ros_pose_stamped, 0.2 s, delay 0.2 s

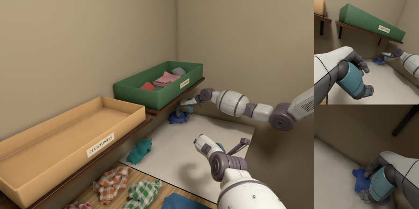R 868 -338 836, 24 4 -97, 96 12 24, 42, tips 21 27 153, 30 89 154, 5 89 154. L 462 90 994, 8 -80 -60, -98 6 -21, 41, tips 21 -27 153, 30 -88 155, 6 -88 155. Base. Camera 200 774 1518, 57 -71 -41, -79 -61 -5
right_pose: {position: {x: 0.8682, y: -0.3375, z: 0.8359}, orientation: {x: 0.655, y: 0.746, z: 0.093, w: 0.077}}
right_gripper: {position: 0.0419}
right_thumb: {thumb_x: 0.0215, thumb_y: 0.0270, thumb_z: 0.1532}
right_index: {index_x: 0.0296, index_y: 0.0892, index_z: 0.1544}
right_middle: {middle_x: 0.0053, middle_y: 0.0895, middle_z: 0.1545}
left_pose: {position: {x: 0.4621, y: 0.0901, z: 0.9938}, orientation: {x: 0.578, y: -0.682, z: 0.369, w: 0.253}}
left_gripper: {position: 0.0407}
left_thumb: {thumb_x: 0.0214, thumb_y: -0.0274, thumb_z: 0.1532}
left_index: {index_x: 0.0299, index_y: -0.0885, index_z: 0.1546}
left_middle: {middle_x: 0.0058, middle_y: -0.0884, middle_z: 0.1545}
base: {forward: 0.0000, left: 0.0000, turn_left: 0.000}

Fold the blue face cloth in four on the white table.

right_pose: {position: {x: 0.8697, y: -0.3378, z: 0.8220}, orientation: {x: 0.656, y: 0.747, z: 0.080, w: 0.066}}
right_gripper: {position: 0.0422}
right_thumb: {thumb_x: 0.0216, thumb_y: 0.0267, thumb_z: 0.1532}
right_index: {index_x: 0.0295, index_y: 0.0892, index_z: 0.1543}
right_middle: {middle_x: 0.0054, middle_y: 0.0896, middle_z: 0.1544}
left_pose: {position: {x: 0.4621, y: 0.0902, z: 0.9937}, orientation: {x: 0.578, y: -0.682, z: 0.369, w: 0.253}}
left_gripper: {position: 0.0403}
left_thumb: {thumb_x: 0.0213, thumb_y: -0.0277, thumb_z: 0.1532}
left_index: {index_x: 0.0300, index_y: -0.0884, index_z: 0.1546}
left_middle: {middle_x: 0.0057, middle_y: -0.0884, middle_z: 0.1546}
base: {forward: 0.0001, left: 0.0000, turn_left: 0.000}
